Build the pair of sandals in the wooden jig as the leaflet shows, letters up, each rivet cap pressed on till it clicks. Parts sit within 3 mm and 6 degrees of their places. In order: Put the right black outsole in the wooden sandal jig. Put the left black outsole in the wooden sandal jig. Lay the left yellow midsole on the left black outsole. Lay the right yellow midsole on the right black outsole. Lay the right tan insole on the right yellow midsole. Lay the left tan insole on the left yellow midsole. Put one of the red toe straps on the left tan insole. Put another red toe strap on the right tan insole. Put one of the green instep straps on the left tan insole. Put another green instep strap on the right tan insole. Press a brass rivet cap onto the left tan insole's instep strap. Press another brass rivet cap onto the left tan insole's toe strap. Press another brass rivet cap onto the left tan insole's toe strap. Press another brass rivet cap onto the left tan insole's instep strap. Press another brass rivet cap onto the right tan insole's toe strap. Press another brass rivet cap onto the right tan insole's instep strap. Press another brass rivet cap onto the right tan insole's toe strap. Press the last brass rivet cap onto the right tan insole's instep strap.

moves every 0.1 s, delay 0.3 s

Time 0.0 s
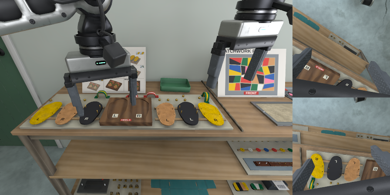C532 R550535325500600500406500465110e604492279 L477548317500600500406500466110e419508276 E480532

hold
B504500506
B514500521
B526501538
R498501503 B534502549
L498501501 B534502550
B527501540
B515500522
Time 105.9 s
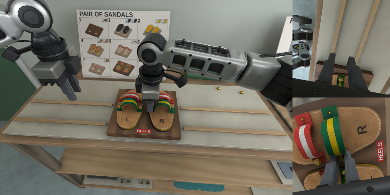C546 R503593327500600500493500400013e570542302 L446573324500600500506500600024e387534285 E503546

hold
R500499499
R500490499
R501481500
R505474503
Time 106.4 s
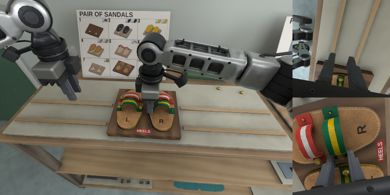C546 R503592327500600500493500400024e570542302 L446573324500600500506500600024e387534285 E503546

R511472506
R525477512
R539485518
R546493522e530492491
R548498523
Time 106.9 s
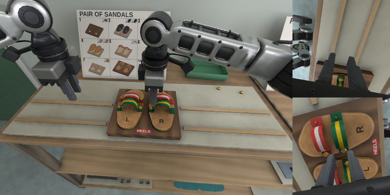C546 R508580330500600500493500400024e574536302 L446573324500600500506500600024e387534285 E503546

R549499523
R550500523
R550500523
R549500523
R549500523501500499500
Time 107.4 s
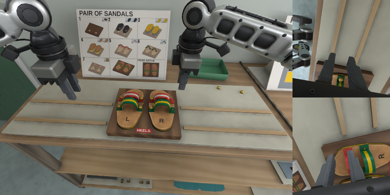C546 R535577342500600500493500400024e589533296 L446572324500600500506500600024e387533285 E503546

R549500523
R549500524e507493496
R548501523
R546508521
R541518519
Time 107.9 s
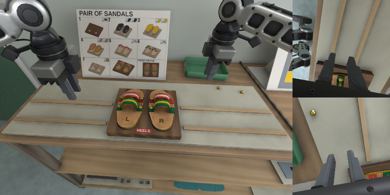C546 R562577355500600500493500400024e596532292 L446572324500600500506500600024e387533285 E503546

R530529515
R518535510
R509532505
R503523502
R500512500
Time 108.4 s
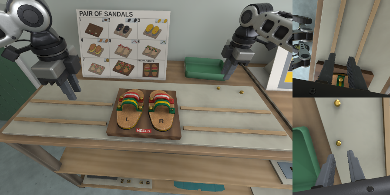C546 R581588364500600500493500400024e594536293 L446572324500600500506500600024e387534285 E503546

hold
hold
hold
R500508500
R500515499
R500516499
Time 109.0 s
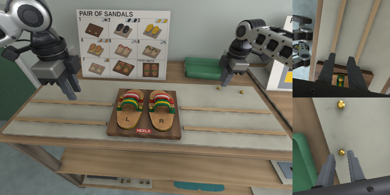C546 R582595364501600500493500400024e594539293 L446572324500600500506500600024e387533285 E503546

R500512500
R500507500
hold
hold
hold
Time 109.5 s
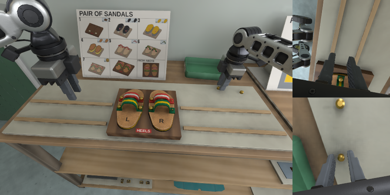C546 R582601364501600500493500400024e594542293 L446572324500600500506500600024e387533285 E503546

R499502501500499500500
R499503502
R499502501500499501500
hold
R501500500
hold
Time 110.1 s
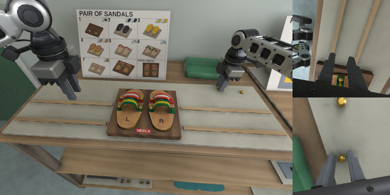C546 R582602365500600500494500400024e593542293 L446572324500600500506500600024e387533285 E503546

R500500500500500500476
hold
R500500500
hold
R500499500
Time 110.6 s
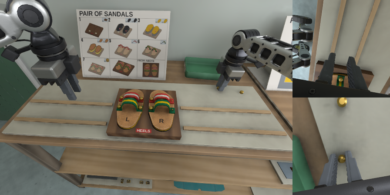C546 R582602365500600500494500400013e593542293 L446572324500600500506500600024e387533285 E503546

R499490500
R498480499
R492470496e506485499
R483466492e507484498
R470471485e507487498
R459481480
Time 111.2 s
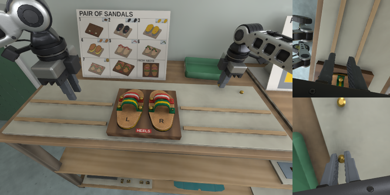C546 R580594364500600501494501400013e595538293 L446572324500600500506500600024e387534285 E503546

R453491477
R451498476
R450501476
R449501476
R449501476499500500500
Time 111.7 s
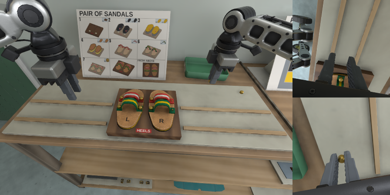C546 R558585353500600501494501400013e597536292 L446572324500600500506500600024e387533285 E503546

R451501476e484501509
R455502478
R461504482
R474508487
R486511493
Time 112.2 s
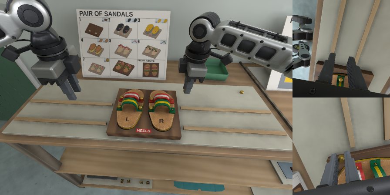C546 R532585341500600500494500400013e589537296 L446572324500600500506500600024e387533285 E503546

R494507497
hold
R500500500
hold
R501501501
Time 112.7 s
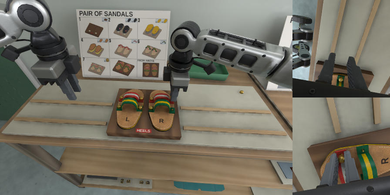C546 R524589337500600500494500400013e585540298 L446572324500600500506500600024e387533285 E503546

R501503501500501500500
R502505500
R501506500
R500505500
R500505500
R500505500
R500506500
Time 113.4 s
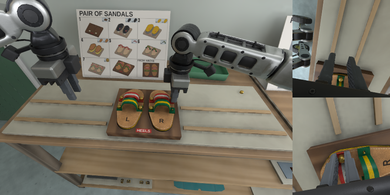C546 R524591337500600500493500400013e585541298 L446572324500600500506500600024e387533285 E503546

R500509500
R501509500
hold
R501503500
R501500500
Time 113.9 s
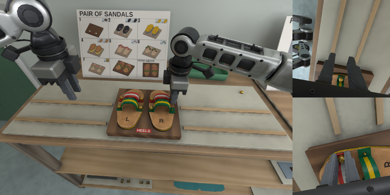C546 R524593337500600501493500400014e585542298 L446572324500600500506500600024e387534285 E503546

R501498501
R501496501
hold
hold
hold
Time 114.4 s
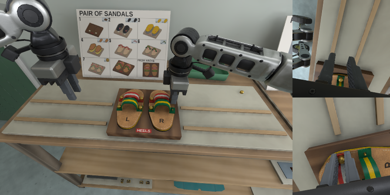C546 R524592337500600500494500400013e585541297 L446572324500600500506500600024e387533285 E503546

R501498500500501500511
hold
hold
hold
R500496500
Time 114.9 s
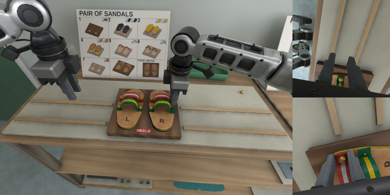C546 R524592337500600500493500400024e585541298 L446572324500600500506500600024e387533285 E503546

R501489500
R508486502
R520490505
R532494508
R542497511e525493487
R547499513
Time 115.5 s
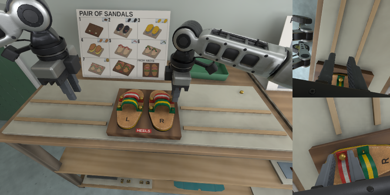C546 R527587337500600500493500400024e588539297 L446572324500600500506500600024e387533285 E503546

R549499513
R550500512
R551501513
R550501513
R550500513501500500500
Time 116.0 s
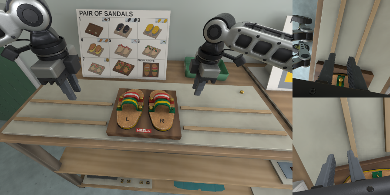C546 R551586344500600500493500400024e600537289 L446572324500600500506500600024e387533285 E503546

R550500513
R550500513e507496494
R550501513e504495497
R550502513e501497500
R546507512e498500502
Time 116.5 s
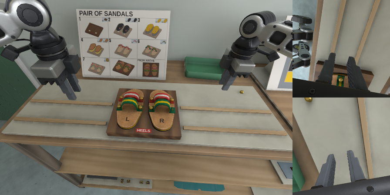C546 R579586351499600500493500400024e606536284 L446572324500600500506500600024e387533285 E503546

R538513510e496502503
R526518507
R513519504
R504514502
hold
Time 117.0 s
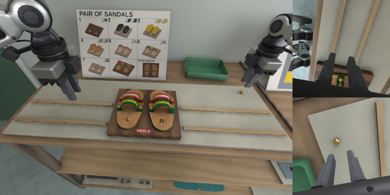C546 R603591357499600500493500400024e605537285 L446573324500600500506500600024e387534285 E503546

R500501500
hold
hold
R500508499
R500515499
R500516499
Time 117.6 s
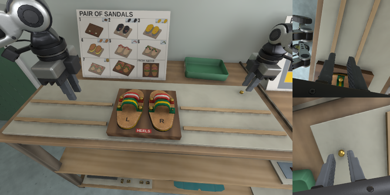C546 R605595358500600501493500400024e605538285 L446572324500600500506500600024e387534285 E503546

R500512500
R500507500
hold
hold
hold
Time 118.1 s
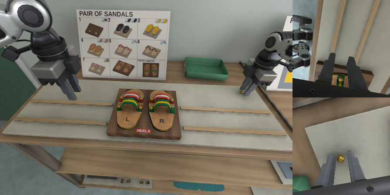C546 R605602357500600500493500400024e604541285 L446572324500600500506500600024e387534285 E503546

R500500500500500500476
hold
hold
hold
R500495500
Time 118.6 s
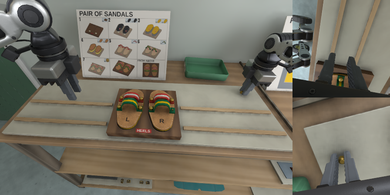C546 R605602357500600501493501400013e604541285 L446572324500600500506500600024e387534285 E503546

R499485500
R495475498
R488467496
R477468491
R464475486e508491494
R455486482499500500500e506493495
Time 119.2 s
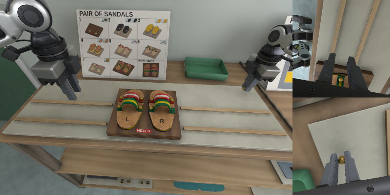C546 R602592356500600501493501400013e606538284 L446572324500600500506500600024e387534285 E503546

R451495480
R449499480
R448500480
R448501480
R448501480
